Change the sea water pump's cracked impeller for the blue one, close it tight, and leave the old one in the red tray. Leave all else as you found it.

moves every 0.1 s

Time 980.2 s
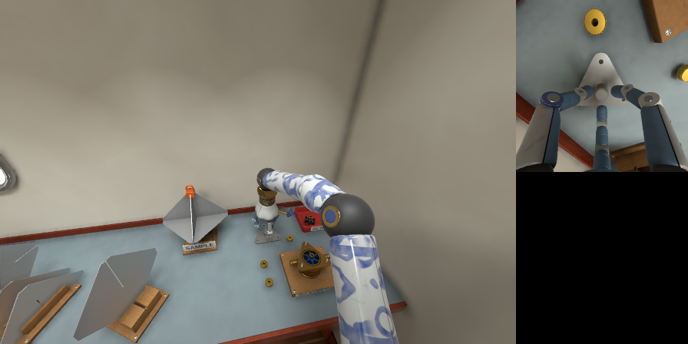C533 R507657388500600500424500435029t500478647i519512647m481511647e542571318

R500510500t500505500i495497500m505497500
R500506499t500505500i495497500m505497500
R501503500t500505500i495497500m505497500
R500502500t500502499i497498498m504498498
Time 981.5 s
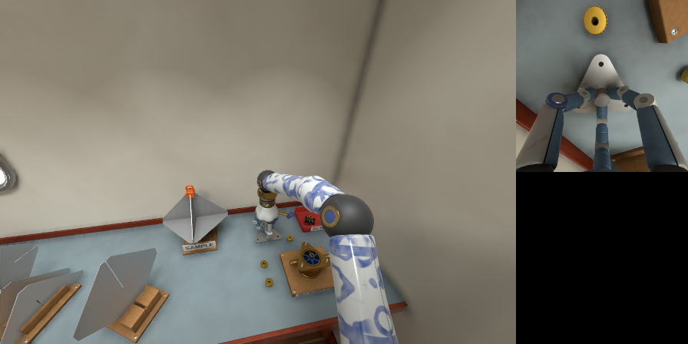C533 R507658388500600500424500435019t500482646i515509647m486508646e542571318

R500482500
R500483500
R500489500
hold
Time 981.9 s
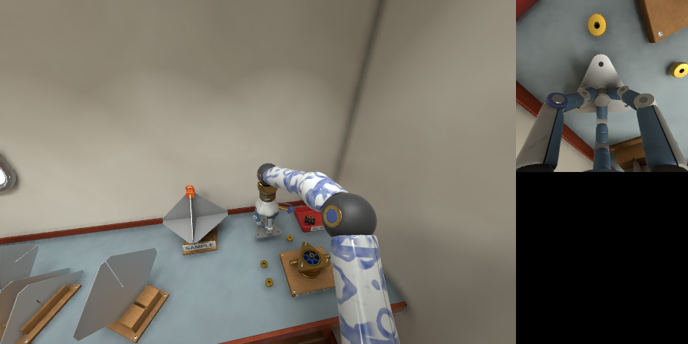C533 R507652388500600500424500435019t500482646i515509647m486508646e542570317

hold
hold
R500485499
R501470499
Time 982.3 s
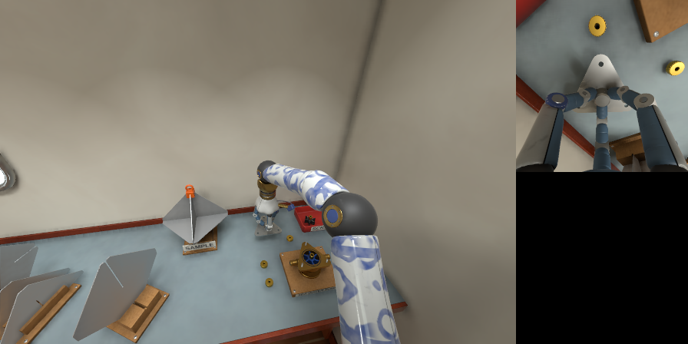C533 R507647387500600500424500435019t500482646i515509647m486508646e542569316

R505459495
R510455489500501500500
R520463478
R530476468
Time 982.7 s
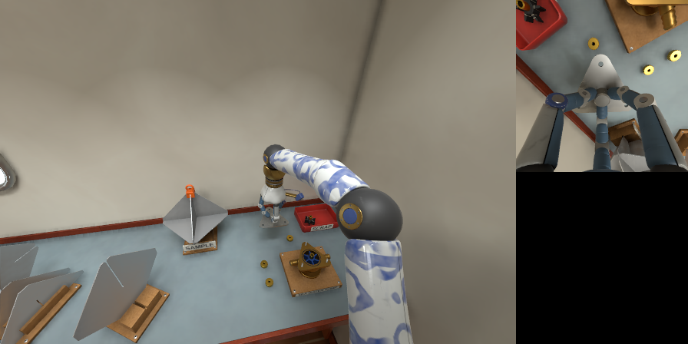C533 R514631380500600500424500435019t500482646i515509647m486508646e545560308

R535488462
R536495459
R536499460
R535500461
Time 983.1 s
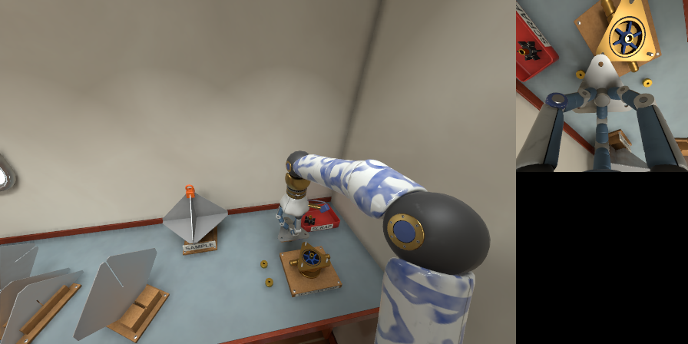C533 R527629366500600501424500435019t500482646i515509647m486508646e551548290

R532500465499501500500
R528500469i487491493m510494495
R525504473
R520508479
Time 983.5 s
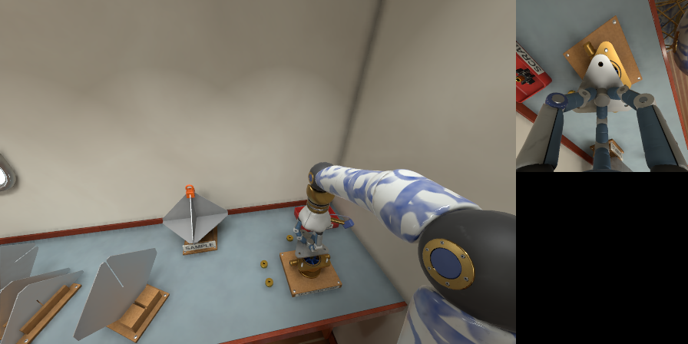C533 R540630352500600501423500436019t500482646i515509647m486508646e551541275

R511511488
R503513496
R500509500
hold
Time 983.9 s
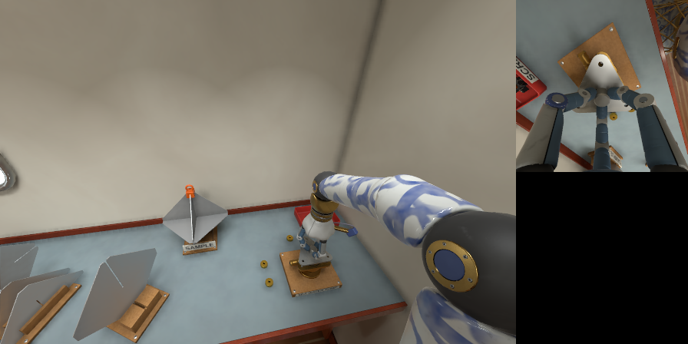C533 R542635349500600500423500436019t500482646i515509647m486508646e551541274

hold
hold
R501499500500501500500
R501500499500502500500
R500502499
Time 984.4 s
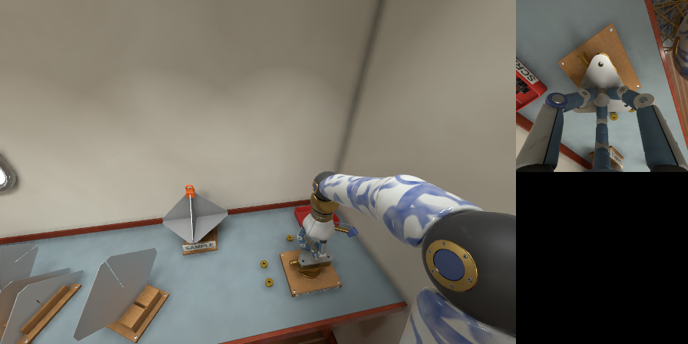C533 R543636349500600500422500437019t500482646i515509647m486508646e551541274

R500503500
R500504500
R500504500
R500505500
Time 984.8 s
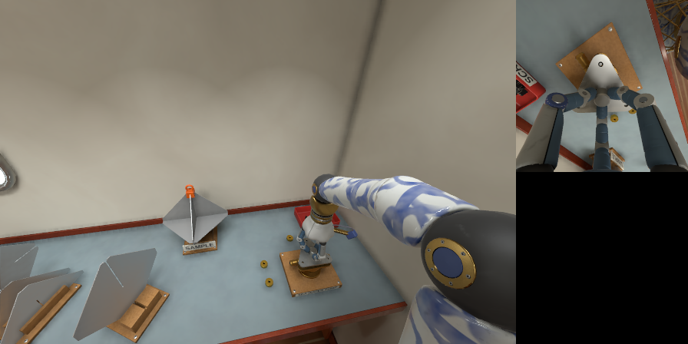C533 R543637349500600500422500437019t500482646i515509647m486508646e552541275

R500506500
R500508500
R499508500
hold
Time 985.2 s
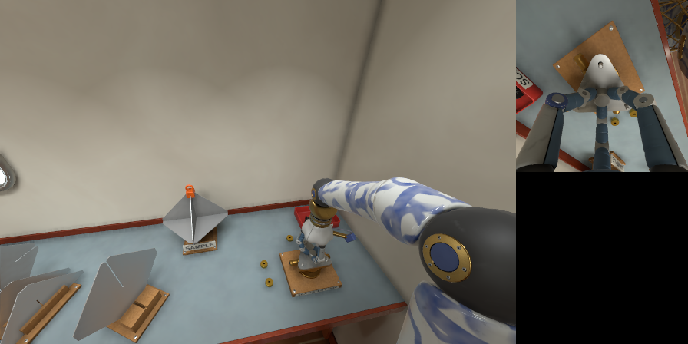C533 R543641349500600500422500437019t500482646i515509647m485508646e552542277

R500501499
hold
R500500500
Rt500507497i491494495m508495496
R500501500500499500500t500503499i497498499m503498499
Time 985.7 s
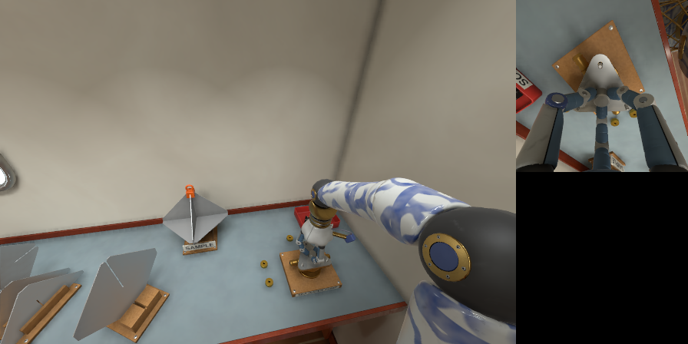C533 R543641349500600500422500437019t500482646i515509646m485508646e552542277

R500500500500498500500t500499500i501500500m499500500
Rt500499500i501500500m499501500
Rt500498500i501501500m499501500
R500495500500501500500t500498500i502501500m498501500
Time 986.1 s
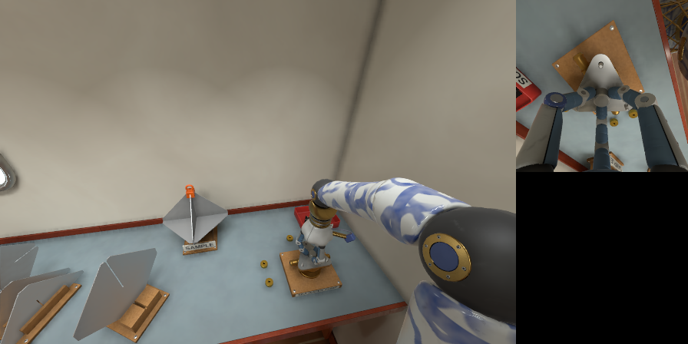C533 R543641349500600500423500436023t500480647i517510647m484509647e553542277

R500490500t500495500i505503500m495503500
R500486500500500500500t500494500i506504500m494504500
R499485500500498500500i505503500m495504500
R490486502500495500500
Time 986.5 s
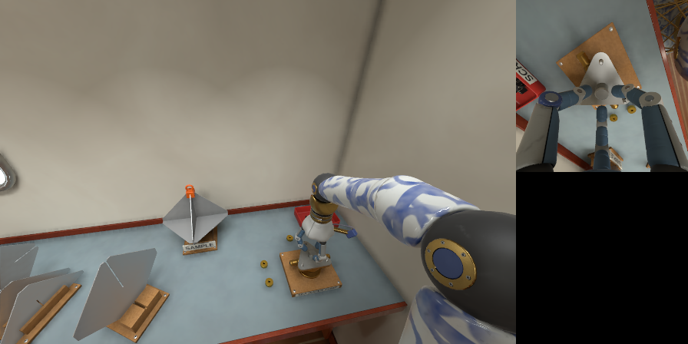C533 R542636349500600500424500436035t500474647i522513647m478512647e551541275

R479490503500493500500
R470494504500491500500
R464497504500490500500
R459499505500489500500
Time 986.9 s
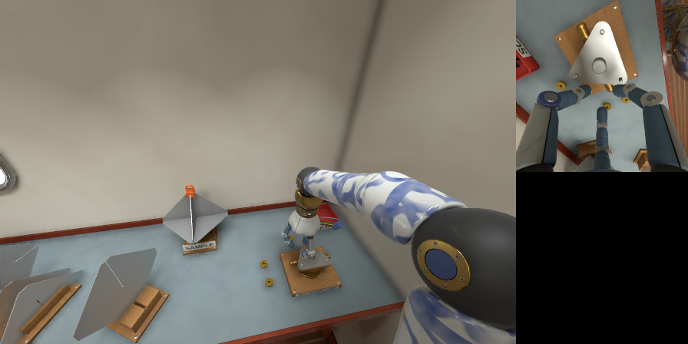C533 R530633350500600500433500426038t500473647i523514647m477514647e549542277

R455501506500488500500
R454506505500487501500
R455514505500487501500
R464527504500487501500
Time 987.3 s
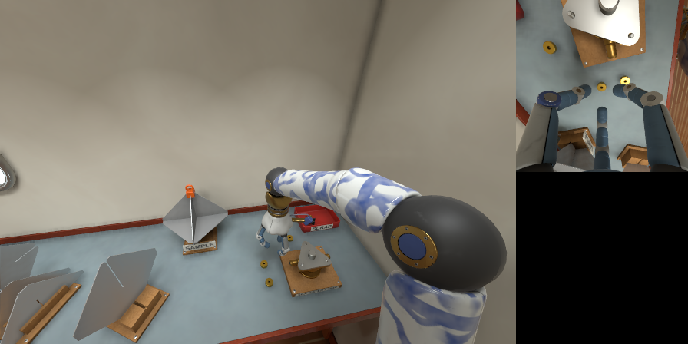C533 R510636352500600500448500415038t500473647i523514647m477514647e547545286

R476538503500487501500
R488538501500489501500
R496531500501491500500
R500523499501493500500e504507511
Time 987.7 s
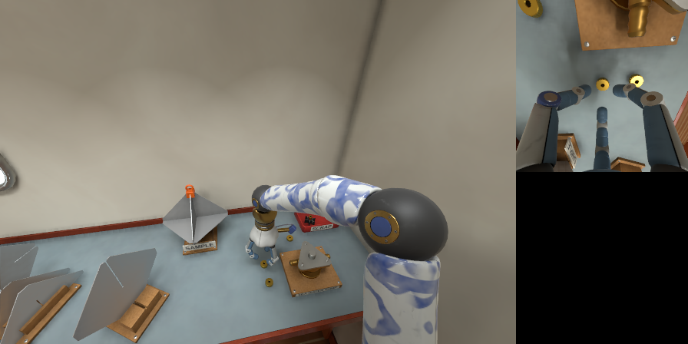C533 R504651353500600500463500407038t500473647i523514647m477514647e546550296

R501516499500495501500
R501509500
hold
hold
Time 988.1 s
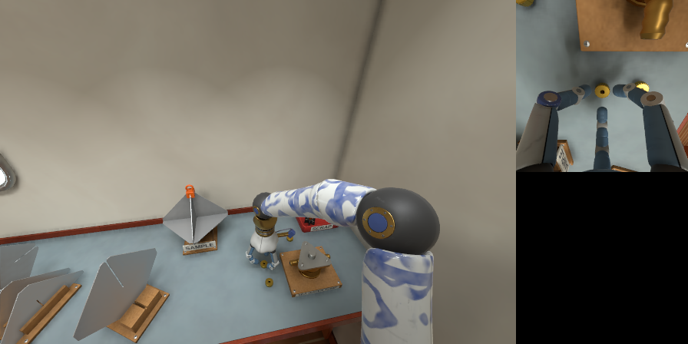C533 R504656353500600500467499405038t500473647i523514647m477514647e548552299

hold
hold
R500506499t500503500i497498500m503498500
R500512499t500505500i495497500m504497500
R499512500t500505500m504497500
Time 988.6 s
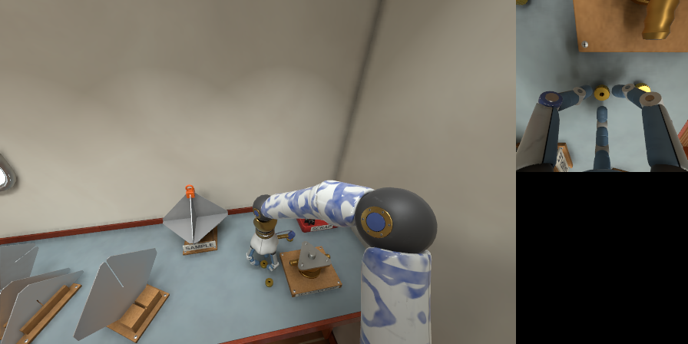C533 R504659353500600500467500406033t500476647i521512647m479512647e547553300

R499509500t500505500i495497500m505497500
R500506500t500505500i495497500m505497500
R501504500t500505500i495497500m505497500
Rt500501499i498498499m502499499
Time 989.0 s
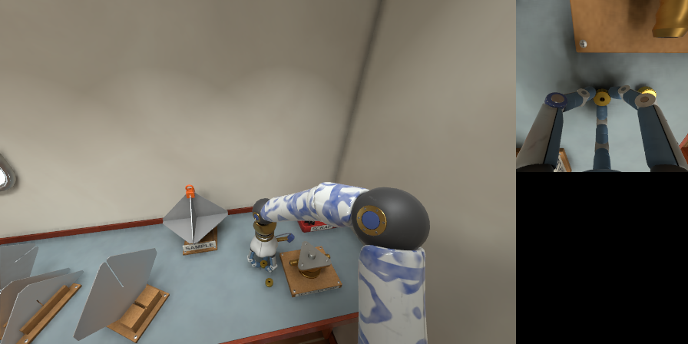C533 R504662353500600500467500406024t500481647i517510647m483510647e547554301

Rt500506497i491494495m509495495
Rt500512494i484490490m516491490
Rt500517492i479488487m521489488
Rt500516492
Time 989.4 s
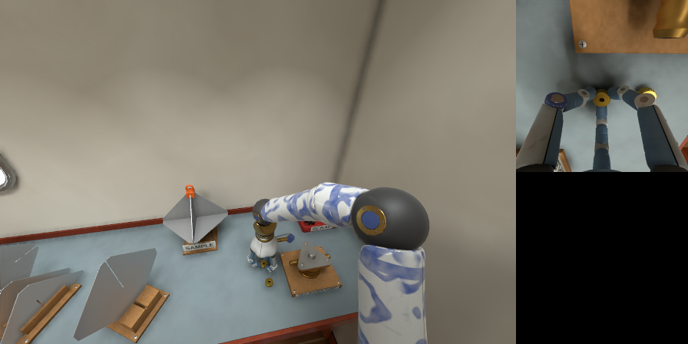C533 R504662353500600500467500406020t500482646i515509646m484508646e547554301

Ri481489489m520490489
R500496500
R500492500
R500488500
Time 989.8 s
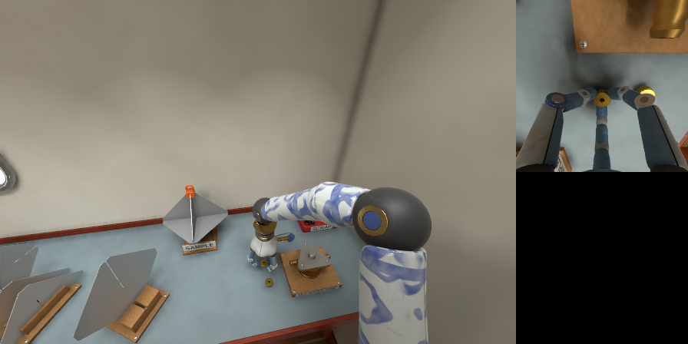C533 R504660353500600500467500406020t500482646i515510646m484509646e547554300

R500485500
R500484500
R500484500
R500490500
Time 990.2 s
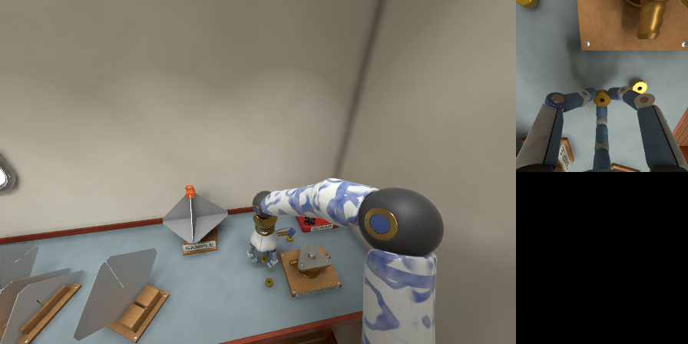C533 R504655353500600500467500406020t500482646i515510646m484509646e548551297

hold
hold
R500486500500497500500
R501472500500494499500
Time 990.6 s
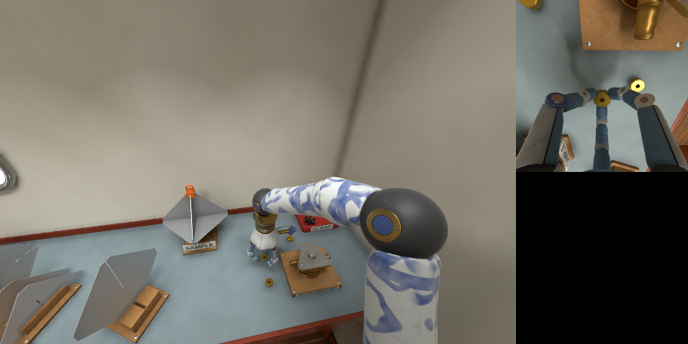C533 R504651353500600500469500405020t500482646i515510646m484509646e548551296

R507461499500491499500
R515456499500489500500i481487489
R529464496500488500500
R542477493500487500500
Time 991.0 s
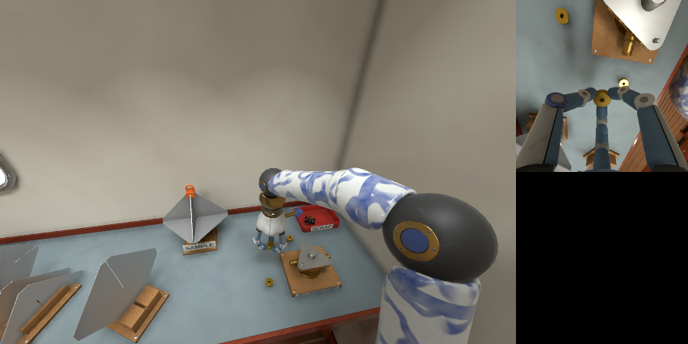C533 R511634352500600501484501401020t500482646i515509646m485509646e550545286

R549489491499488500500
R551496491499488500500
R551499492499488499500
R550500491500488499500e510497483
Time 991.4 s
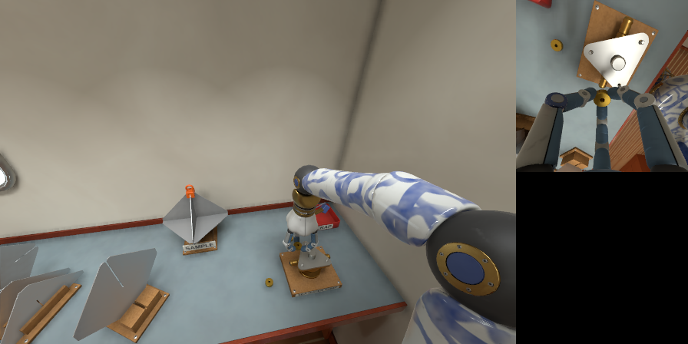C533 R532631348500600500503500400020t500482646i515509646m485509646e554541275

R544502492500489500500e529503489
R538502494499491500500e546509494
R533504495500492499500e548513496
R527507495500493499500e543516497
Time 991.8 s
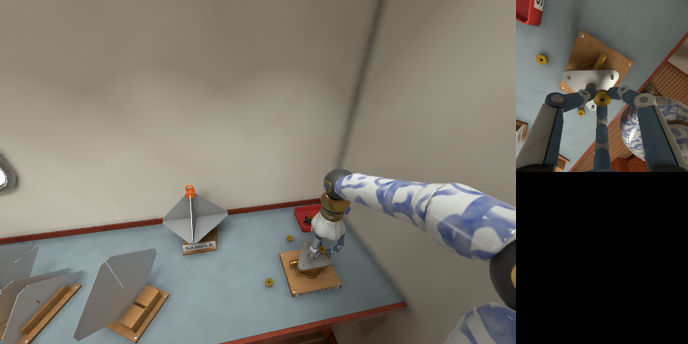C533 R550632345500600500518500402020t500482646i516509646m485509646e570545271

R516511497500495500500e533515501
R506514499e523513505
R500510500e512507505
hold
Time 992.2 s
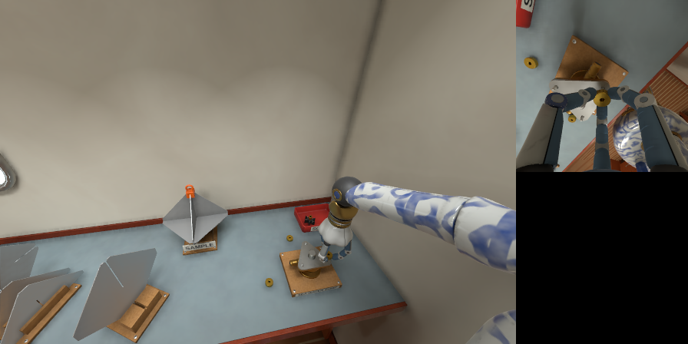C533 R554637345500600500522500402020t500482646i516509646m485509646e581550272

hold
hold
R501500500e503502500
R502501500i480488488e507505500
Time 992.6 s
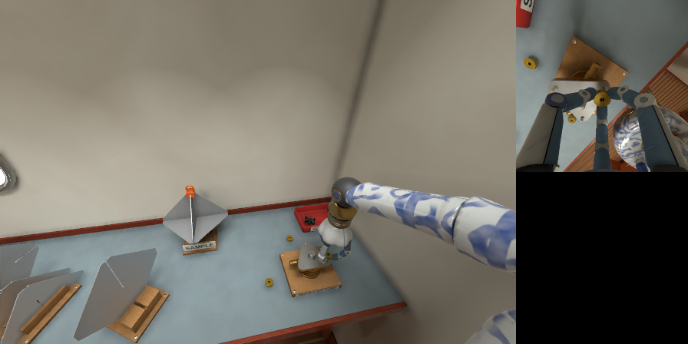C533 R554637345500600500522500402020t500482646i516509646m485509646e581550272

R501502500e509506501
R500503500e509505502
R500504500e508505503
R500504500e508506503
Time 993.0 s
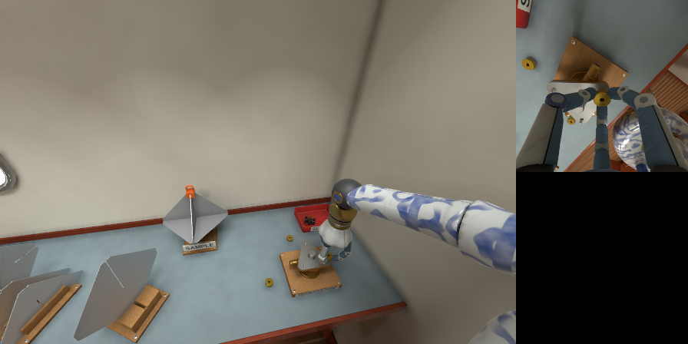C533 R555639345500600500522500402020t500482646i515509646m485509646e585553273

R499505499e508507502
R500505499e508506503
R500503500e505504502
Re502501501
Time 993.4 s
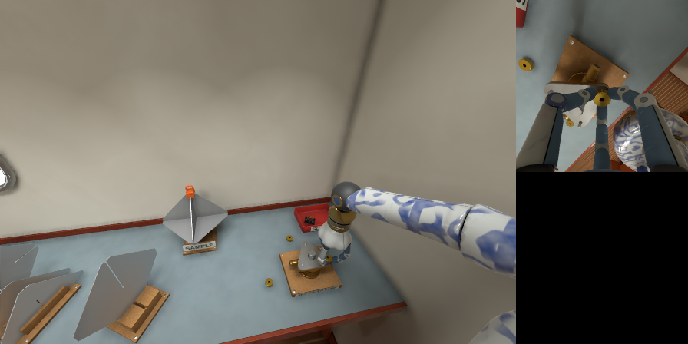C533 R555641345500600500522500402020t500482646i515509646m485509646e588555274

hold
hold
R500500500500523500500
R500500500500546500500
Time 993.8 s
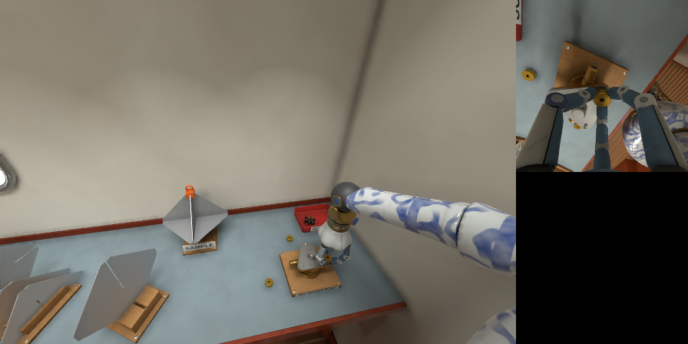C533 R555641345500600500508500400020t500482646i515509646m485509646e586554274

R500500500500553500500
R501500500500554500500
R501500499500554500500
R501500499501554500500
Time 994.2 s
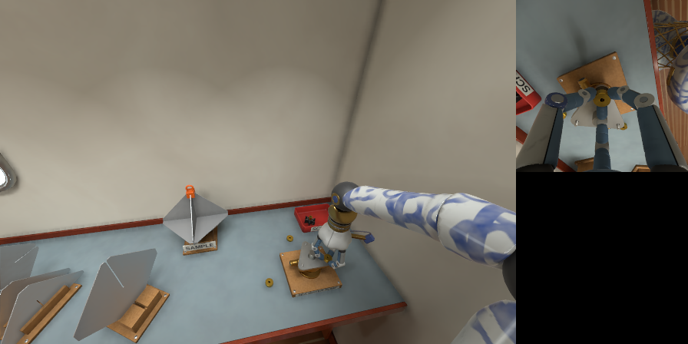C533 R555641345500600500426500433020t500482646i515509646m485509646e574547272

R501500499500554500500
R501500499500554500500
R501500500500554500500
R501500499500555500500
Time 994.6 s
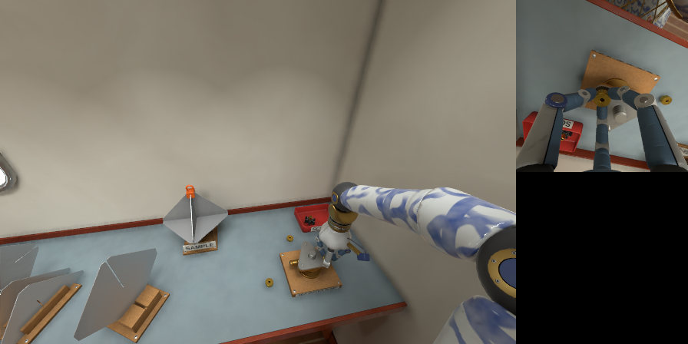C533 R555641345500600500400500509020t500483646i515509646m485509646e565543272

R501500499500555500500
R501500499500554500500
R501500499500554500500
R501500500500554500500
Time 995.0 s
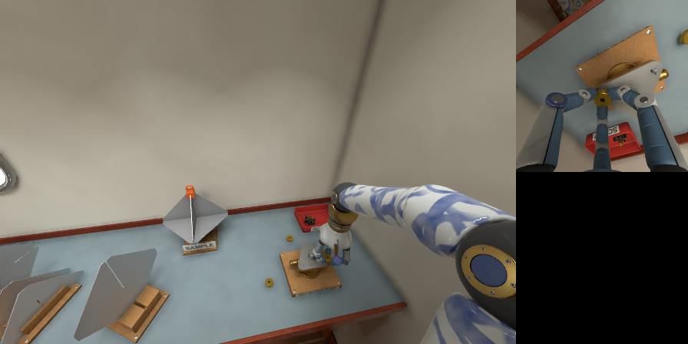C533 R555641345500600500432499573020t500483646i515509647m485509646e558542272

R501500500500554500500t500514493i480488487m519488488e495500501
R501500499500554500500
R501500499500554500500
R501500499500554500500
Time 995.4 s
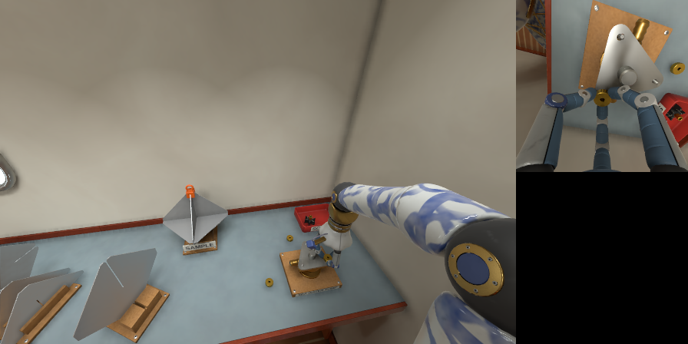C533 R555641345500600501517500598020t500483646i516509646m485509646e555541272

R501500500500554500500
R501500500500554500500
R501500499500555500500
R501500499500554500500
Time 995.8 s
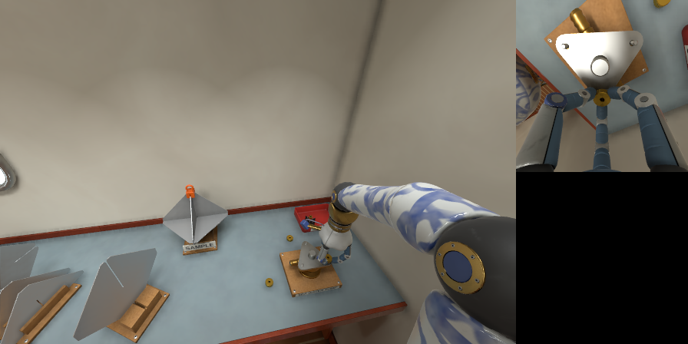C533 R555641345500600500578500562020t500482646i516509646m485508646e553541272

R501500499500554500500
R501500499500554500500i479490488m518489490
R501499500500554500500
R501499500500554500500e500500501
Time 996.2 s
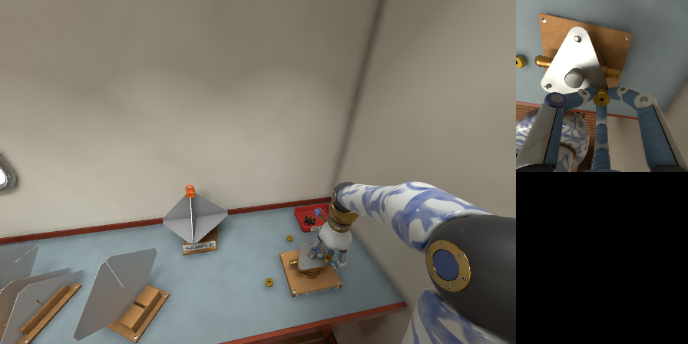C533 R555641345499600500597501475020t500482646i515509646m484508646e551540273

R501500499500554499500
R501500499500555499500
R501500499500555500500
R501500499500551500500
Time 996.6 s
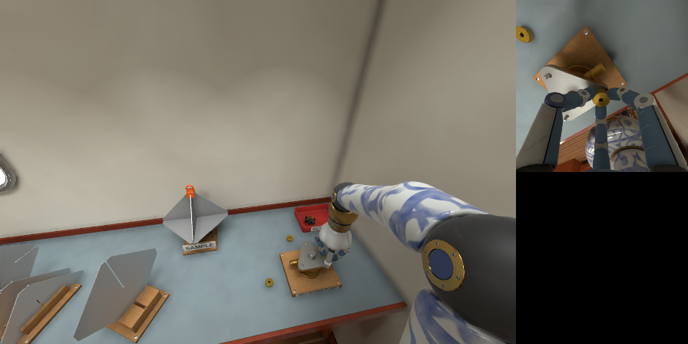C533 R555641345500600500547500412020t500481646i514509646m484507646e550540273

R501500499500535500500i482489488m520491488
R501500500500520500500
R501500500500512499500
R501499500500510499500
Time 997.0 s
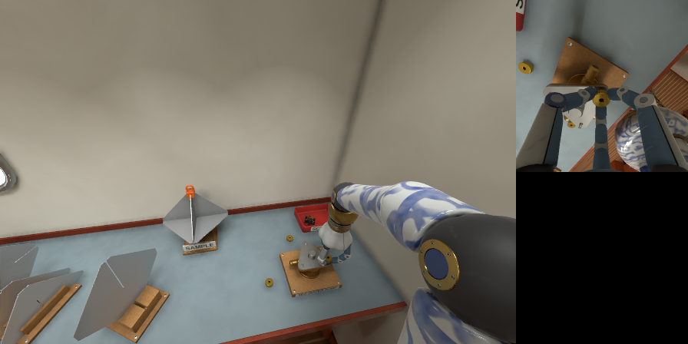C533 R554641345500600500519500402020t500482646i514509646m484508646e549540273

R501499499500511500500
R501500499500511500500
R502500499499510500500e489500503
R502500499499510499500
